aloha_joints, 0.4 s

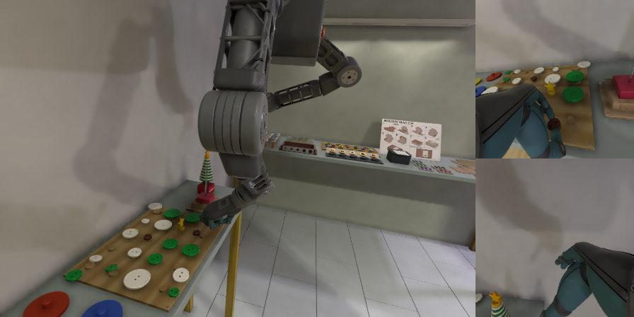R joints -65 22 20 130 93 -20 -32, 258 -304 266, 31 52 -79, 95 -20 24, 96, tips 15 -12 123, 21 106 124, 4 106 125, -13 107 122. L joints -3 36 -88 94 -47 -69 147, 152 118 20, 16 -30 -94, -87 -49 0, 10, tips 18 -29 106, 18 -63 108, 6 -44 67, -10 -40 60. Torso joints 767. Base. Camera -83 799 479, 24 -92 -30, -96 -27 7
[-0.058, 0.637, -1.543, 1.639, -0.825, -1.207, 2.572, 0.10, 0.018, -0.029, 0.106, 0.018, -0.063, 0.108, 0.006, -0.044, 0.067, -0.010, -0.040, 0.060, -1.138, 0.379, 0.351, 2.261, 1.617, -0.352, -0.561, 1.00, 0.015, -0.012, 0.123, 0.021, 0.106, 0.124, 0.004, 0.106, 0.125, -0.013, 0.107, 0.122, 0.767, 0.000, 0.000, 0.000]

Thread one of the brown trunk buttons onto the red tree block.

[-0.051, 0.646, -1.552, 1.661, -0.821, -1.220, 2.567, 0.00, 0.018, -0.032, 0.105, 0.018, -0.058, 0.106, 0.006, -0.045, 0.063, -0.010, -0.042, 0.056, -1.137, 0.379, 0.351, 2.260, 1.617, -0.352, -0.561, 1.00, 0.015, -0.012, 0.123, 0.021, 0.106, 0.124, 0.004, 0.106, 0.125, -0.013, 0.107, 0.122, 0.768, 0.000, 0.000, 0.000]
